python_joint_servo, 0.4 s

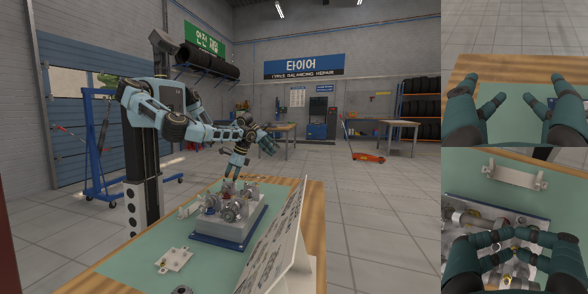R joints 59 11 -74 64 70 -101 -54, 450 -62 148, -33 -8 -94, -25 97 0, 0, tips 19 -6 108, 19 7 108, -19 10 109, -19 -10 109. L joints 18 20 -21 107 6 -76 117, 592 204 245, 70 3 -71, 2 -100 -2, 112, tips 19 66 131, 19 -66 131, -19 -22 132, -19 23 131. Torso joints 865. Base. Camera 806 -949 463, -40 90 -17, 91 41 -1
right.servo_j([1.029, 0.185, -1.289, 1.113, 1.228, -1.760, -0.940])
right.gripper.move(0.000)
right.move_thumb(0.019, -0.006, 0.108)
right.move_index(0.019, 0.007, 0.108)
right.move_middle(-0.019, 0.010, 0.109)
right.move_ring(-0.019, -0.010, 0.109)
left.servo_j([0.319, 0.351, -0.372, 1.874, 0.101, -1.327, 2.041])
left.gripper.move(0.112)
left.move_thumb(0.019, 0.066, 0.131)
left.move_index(0.019, -0.066, 0.131)
left.move_middle(-0.019, -0.022, 0.132)
left.move_ring(-0.019, 0.023, 0.131)
torso.move(0.865)
base.move(0.000, 0.000, 0.000)

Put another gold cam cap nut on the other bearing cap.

right.servo_j([0.853, 0.335, -1.072, 1.326, 1.225, -1.554, 0.078])
right.move_index(0.019, 0.005, 0.107)
right.move_middle(-0.019, 0.008, 0.107)
right.move_ring(-0.019, -0.008, 0.107)
left.servo_j([0.319, 0.352, -0.372, 1.873, 0.101, -1.325, 2.041])
left.move_thumb(0.019, 0.066, 0.130)
